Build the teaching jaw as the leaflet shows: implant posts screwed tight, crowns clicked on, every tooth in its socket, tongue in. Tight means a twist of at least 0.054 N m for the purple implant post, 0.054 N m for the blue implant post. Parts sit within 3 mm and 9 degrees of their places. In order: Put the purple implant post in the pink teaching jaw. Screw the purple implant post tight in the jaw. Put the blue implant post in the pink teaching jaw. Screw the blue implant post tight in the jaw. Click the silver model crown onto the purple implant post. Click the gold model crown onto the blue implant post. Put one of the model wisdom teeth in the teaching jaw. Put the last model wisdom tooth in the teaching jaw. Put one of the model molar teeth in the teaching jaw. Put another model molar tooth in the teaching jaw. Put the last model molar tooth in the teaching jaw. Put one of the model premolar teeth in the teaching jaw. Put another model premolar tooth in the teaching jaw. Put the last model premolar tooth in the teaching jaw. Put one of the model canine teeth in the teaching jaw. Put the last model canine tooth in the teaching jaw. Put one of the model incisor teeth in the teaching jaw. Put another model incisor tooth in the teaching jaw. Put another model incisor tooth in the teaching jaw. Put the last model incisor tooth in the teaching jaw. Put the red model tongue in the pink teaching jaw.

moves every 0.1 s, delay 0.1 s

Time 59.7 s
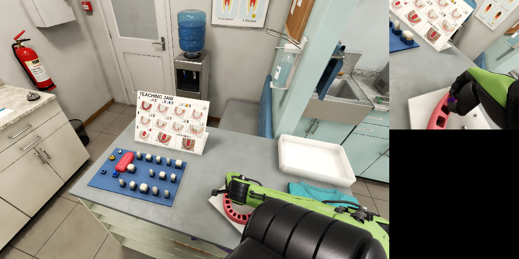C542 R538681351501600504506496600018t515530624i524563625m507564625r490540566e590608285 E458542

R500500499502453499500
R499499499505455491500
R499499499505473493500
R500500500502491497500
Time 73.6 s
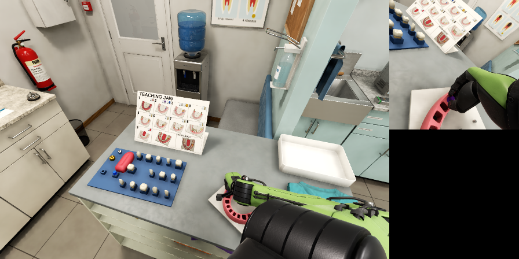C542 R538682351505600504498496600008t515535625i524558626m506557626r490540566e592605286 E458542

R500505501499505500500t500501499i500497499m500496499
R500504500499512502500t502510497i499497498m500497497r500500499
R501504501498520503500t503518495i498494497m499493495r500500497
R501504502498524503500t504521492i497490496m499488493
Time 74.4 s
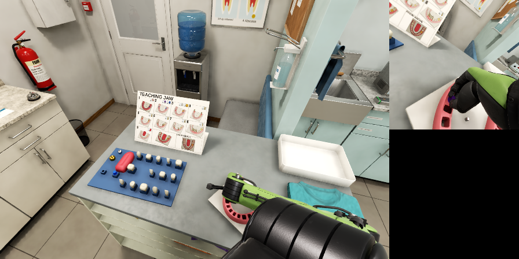C542 R538682352500600501541500591003t512537624i523554625m506556625r490540562e585614284 E458542

R501503501498525501500
R501503501498524501500t507520492m500489495r500501497
R500503501498525500500
R500503501498525500500
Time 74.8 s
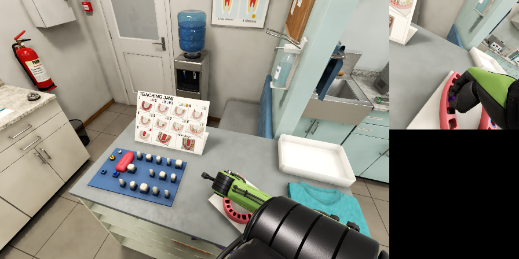C542 R538682352498600499573502568004t512536624i523554625m506556625r490541558e574623286 E458542

R500503501499525499500t508521492i499493497r500501499
R500503501499525499500
R500503500500523499500
R500503500500515499500t510522492i498495498r499501499
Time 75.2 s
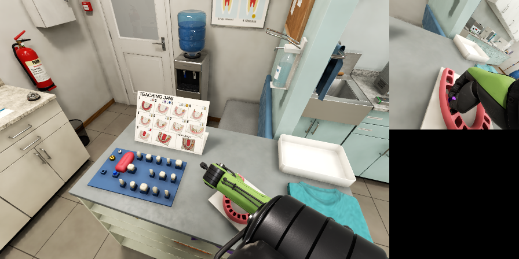C542 R538682352499600498593502538003t511536624i524552624m506556625r490542557e565627290 E458542

R500503500500506500500
hold
hold
Rt506511497i500497499m499494497
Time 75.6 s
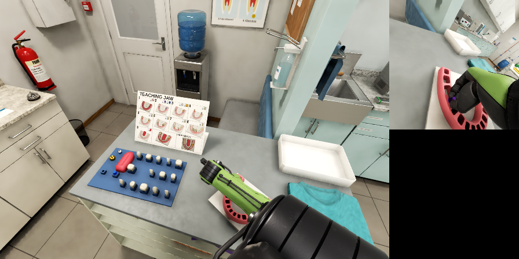C542 R538682352500600498595501530004t510536624i523553624m506556625r489543556e563627290 E458542

R501503501t499500500i500499500m500499500
R501500501501500500500t500498500i500502500m500502500
R501497500t501497500i500503500m500503500
R501496500t501497500i500504500m500505500
Rt502493500i500509500m500509500r500499503
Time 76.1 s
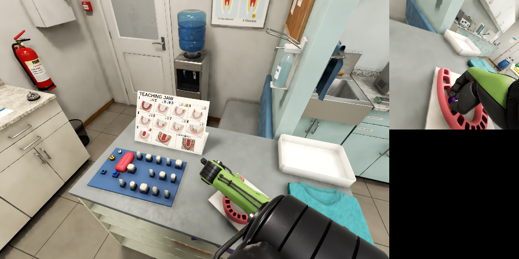C542 R538681352500600499595501530010t510532624i523556624m506559625r489543556e564627290 E458542

Rt504493500i500509501r500499505
R499500500t504496500i500507501r501499505
Rt503500500m500501500r501499505
Ri501502500r500499505
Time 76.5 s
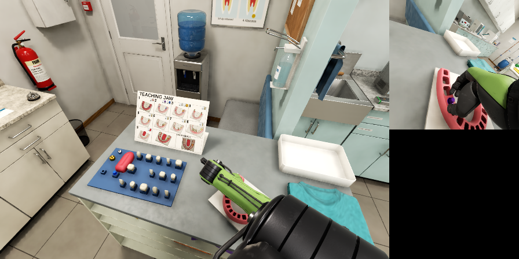C542 R538681352500600499595501530024t514527624i523565625m506566625r490542561e564627290 E458542

Rr500499504
hold
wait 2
Rt501501500i499499500m500499500
R499500500500499500500t501508498i499496499m500496498r500500499
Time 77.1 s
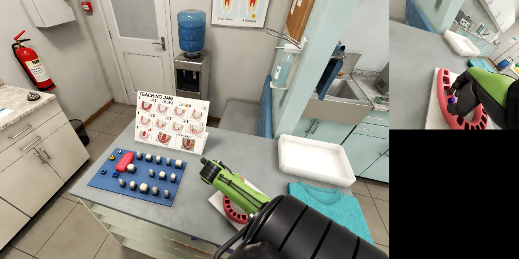C542 R538681352500600499595501530024t515528624i524566625m506566625r490541565e564627290 E458542

Rt500502500i500499500m500499500r500500501
R500500499500495500500t501508498i500496499m500496499r500500499
R501500499500477501500t500498501i500500501m500500501r500500501
R501500499501458502500t500503500i500498500m500498500r500499500
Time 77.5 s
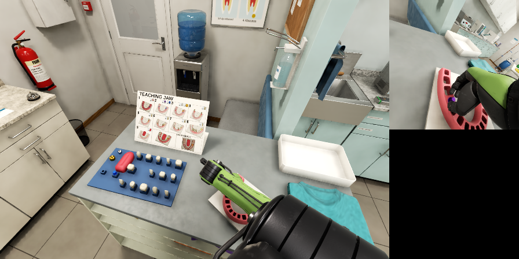C542 R538681352499600499593501537014t516534623i524563625m506563624r490541565e568625288 E458542

R501500498502449500500t500509498i499495499m500496499r500500497
R500500498502447498500t499497501i500501500m500501500r500500501
R499501499502447495500r500500501
R499501499502451494500t498495501m500503501r500500502
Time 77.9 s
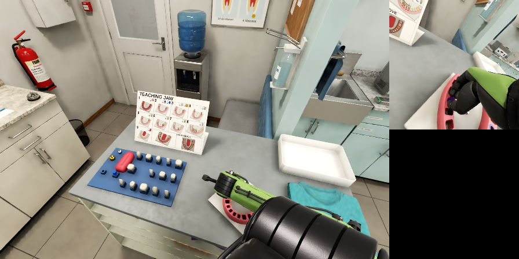C542 R538681352501600500543499590014t516532624i523561625m506562624r490540565e586613285 E458542

R499501499501469496500
Rt500499500
R499500499t500501500
hold
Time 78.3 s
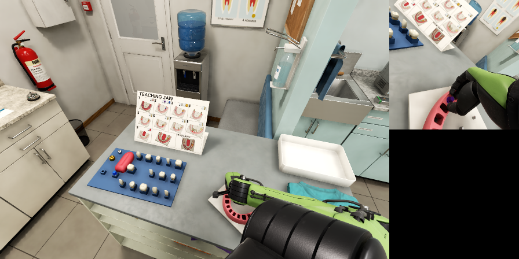C542 R538681351506600503507497600020t515529625i523564625m506564625r490540566e590607285 E458542

hold
hold
R500501500t500506500i500496500m500495500
R500502500500501501500
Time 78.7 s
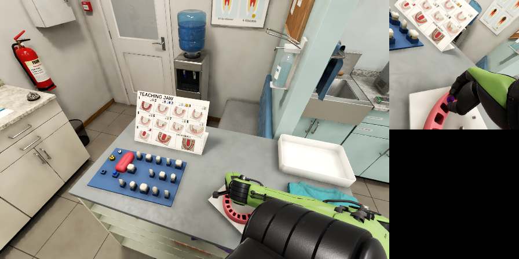C542 R538682351506600503507497600016t515531625i523563625m506563625r490540566e590607285 E458542

Rt500506500i500495500m500495500
R500501500500502500500t500501500i500495500m500495500
R500503501500503500500i500495500m500495500
R501504502500505501500i500495500m500495500
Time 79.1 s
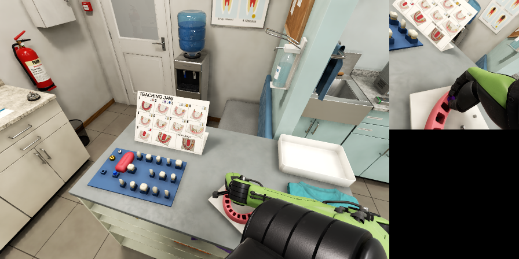C542 R538682351505600502510497599007t514534625i524557626m506557626r490540566e590608285 E458542

R501504502499512502500i500494500m500500499
R501504502499519503500t502509497i499497498m500496497r500500499
R502504501499523504500t503517495i498494497m499492496r500500497
R502504501499523503500t504521493i498493496m499490496
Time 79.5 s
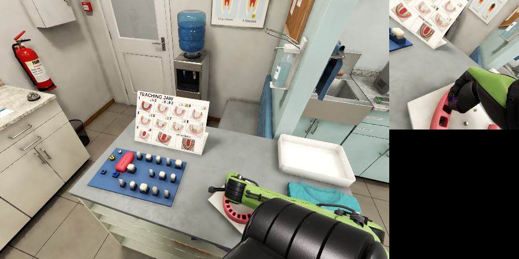C542 R537682352501600501529499596007t513534625i524554625m506557625r490540565e587612284 E458542

R502503501499523502500t505521493r500500497
R502504501499524502500t506522492m500489495r500500497
R502504501498524501500t506517494i499495498m500490496
R502504500498524501500t507519494m499489496r500500497
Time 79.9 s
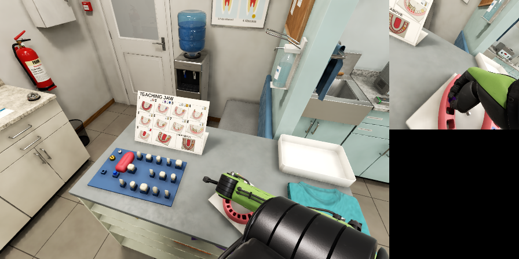C542 R538682352498600500563501578003t510536624i523551624m507557625r490540561e579620285 E458542

R501504500498524501500t507520493
R501503500498524500500t508521492i499496498m499489495r500501497
R501503500498524499500t509522492i499495498m499488495
R501503500498524499500
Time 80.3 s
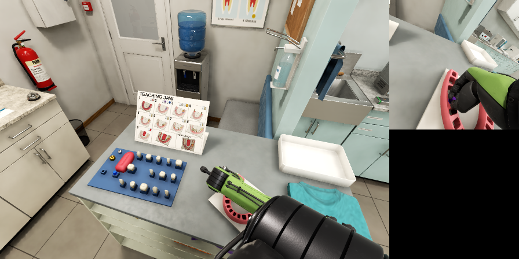C542 R538682352498600498586502552002t508536624i523550623m506556625r490541558e570625288 E458542

R500503500499524499500t510522492r500501499
R500503500500522499500
R500503499500514499500
R500503499500506500500t513522492i499498499r500501499
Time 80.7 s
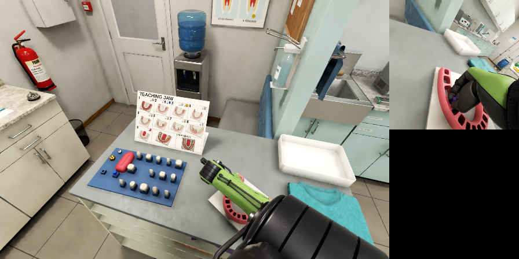C542 R538682352500600498597501526000t507537623i523549623m506557625r490542557e562627291 E458542

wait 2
Rt511517495m500491496
Rt504506499i500499500m500497499
Rt500499500i500501500m500501500
Rt500498500i500502500m500502500
Rt501496500i500504500m500504500
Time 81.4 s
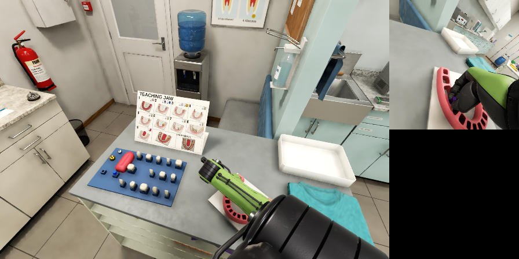C542 R538682352500600499597501524002t506536623i523549623m506557625r490543556e562628291 E458542

Rt501495500i500505500m500505500
Rt505489501i502514501m500511501r500498504
Rt508487502i501516502m500512501r500499505
R501502500t510487502i500512502m500511502r500499506
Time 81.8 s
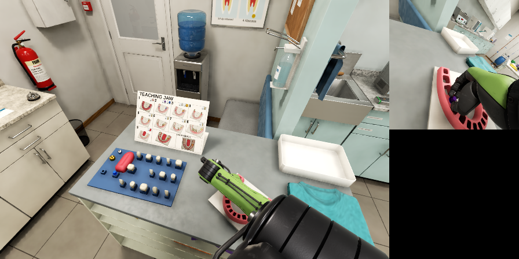C542 R537682352499600498597501524018t510531623i525563624m506565624r490541559e562628291 E458542

Rt508490501i499504501r500499506
Rt504498500i500499500m501506502
R501499500501500500500t499504500m501506502r500499503
R501496500i500499500
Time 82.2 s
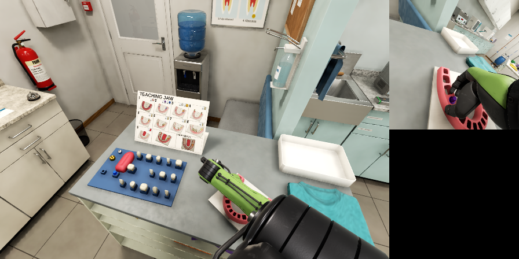C542 R538682352499600499597501524030t517524624i524566625m506570625r490540565e562628291 E458542

R501496500t498504500
Rm500496500
Rm500494499
R500500499500500500500
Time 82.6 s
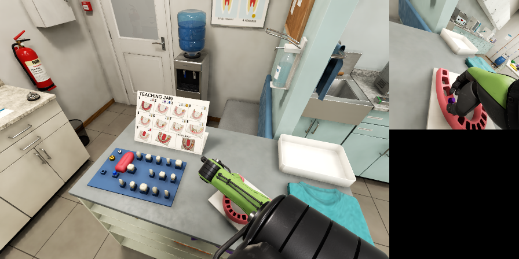C542 R538681352500600499597500524026t516527624i524566625m507570626r490540566e562627291 E458542

hold
R500500500
hold
hold
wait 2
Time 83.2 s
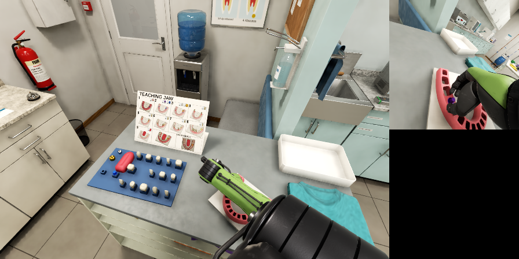C542 R538681352500600499597500524024t515527624i524566625m507566625r490540566e562627291 E458542

R500500500500499500500t500502500
R499501499t500508498i499496499m499496499r500500499
R499501499500499500500t500502500i500499500m500499500r500500501
R500500500500495500500t500508498i499496499m500496499r500500499
R501500500500479501500t500499500i500501500m500500501r500500501
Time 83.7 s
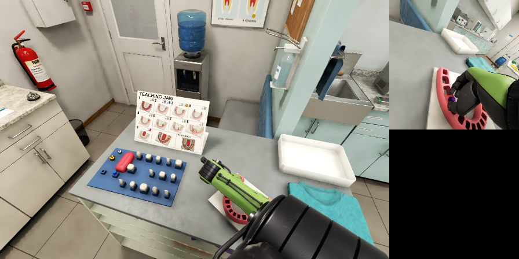C542 R537681352499600499597501525017t516532623i523564625m506564624r490540565e562627291 E458542

R501500500500462502500t500507498i500497499m500496499r500500498
R501500499501453501500t500498501i500501501m500500501r500500501
R500500498502452499500t500505499i500498500m500498499r500501498
R500500498502452497500t499496501i500501501m500502501r500500501
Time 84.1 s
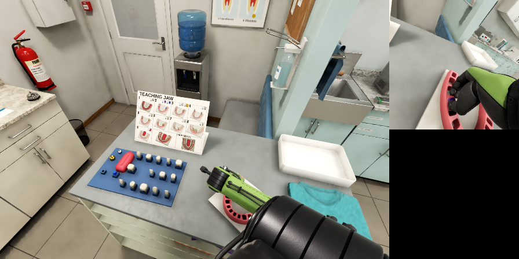C542 R538681352499600499568501573015t516533624i523563625m506562625r490540565e579619285 E458542

R499500499501455495500t498496501
R498501499501471497500t498495501
Rt499498500
Rt500501500
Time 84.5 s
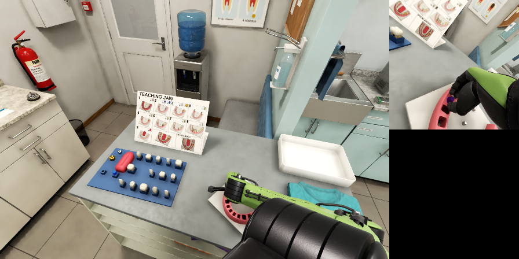C542 R538681351504600501523498597019t515530624i523563625m506563625r490540566e588611284 E458542

Rt500501500
Rt500504500i500496500m500496500
R500501500t500505500i500495500m500495500
R500502500500501500500t500505500i500495500m500495500
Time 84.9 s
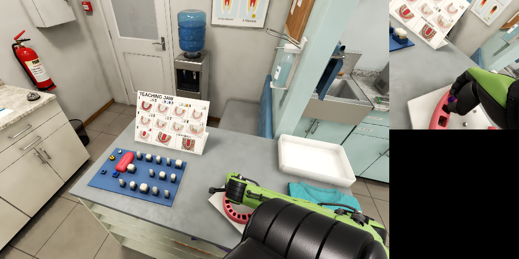C542 R538682351503600501522498597017t515531624i523563625m506563625r490540566e588611284 E458542

R499501500500502500500t500504500i500495500m500495500
R499500500500502501500t500499500i500495500m500495500
R500502500500502501500i500494500m500494500
R500504500500505501500t501501500m500498499
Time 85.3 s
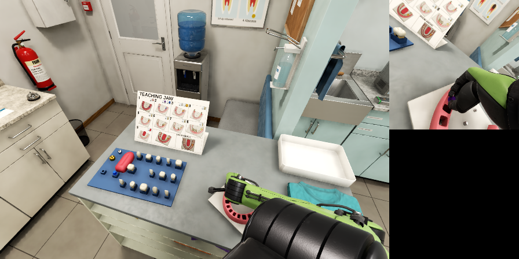C542 R537682351502600501525498597008t515534625i523555626m507557626r490540566e587611284 E458542

R500504500499514502500t501510497i499497498m499495497r500500499
R500504499499523503500t502518494i499494496m499492495r500500497
R500504499498527503500t503524491i498492495m499489494
R501504500498528502500t504522492i498493497r500500497
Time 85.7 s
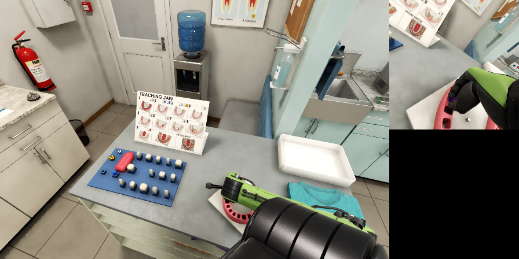C542 R537682352499600500542500591006t513534624i523552624m506558625r490540565e584615284 E458542

R501503500498527501500r500500497
R501503499498525501500t506521492i499497499
R501504499498524500500r500500497
R501504498497523499500m499487495
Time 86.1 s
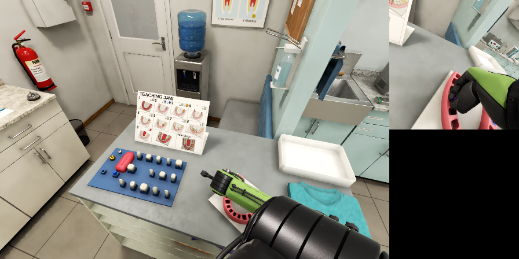C542 R537682352497600499573502568002t510536624i522548623m506558625r490540561e575622285 E458542

R500504498497523499500t509521492r500501497
R500504498498524498500
R500504498499524498500
R500504498501524499500i500499500r500501499
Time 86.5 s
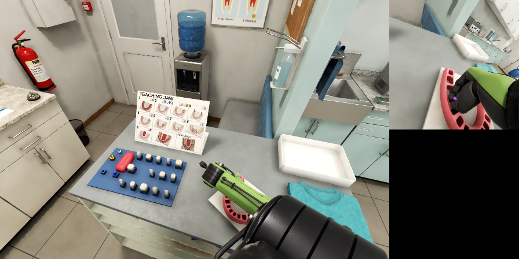C542 R537682352499600498593502536001t510537623i522547623m506559626r490541557e563627290 E458542

R500504497503523499500
R500504497504522499500t511520492i500501500m499486494r500501499
R499504498503514499500
R499504499501506500500t511519493i500498499r500501499
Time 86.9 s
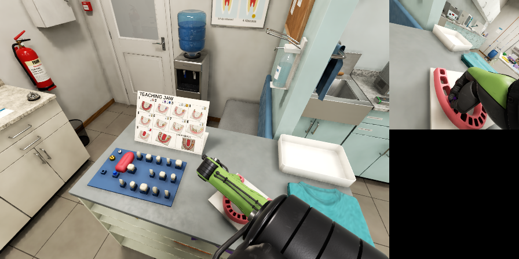C542 R537682352501600503600499505000t510538623i522547622m506559626r490542556e558629293 E458542

hold
hold
R500504500t505510497i499500500m500493497
Rt499500500i500501500m500501500
